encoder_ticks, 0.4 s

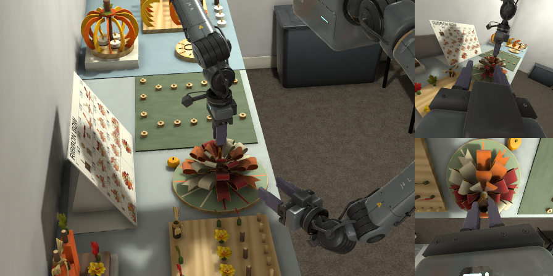R joints 82 13 -113 108 -68 -15 8, 333 -33 158, -1 0 -100, -7 -100 0, 21. L joints -6 76 -54 99 17 59 44, 317 284 221, 33 -95 -1, -95 -33 -1, 49. Torso joints 736. Base. Camera 838 1339 1255, -26 -76 -60, -94 34 -2
2975,2194,759,3278,1270,1875,2141,21,1979,2918,1438,3175,2238,2721,2544,49,736,0,0,2048

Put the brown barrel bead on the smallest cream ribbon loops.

2943,2187,738,3240,1299,1851,2109,17,1978,2918,1438,3175,2238,2722,2544,49,736,0,0,2048
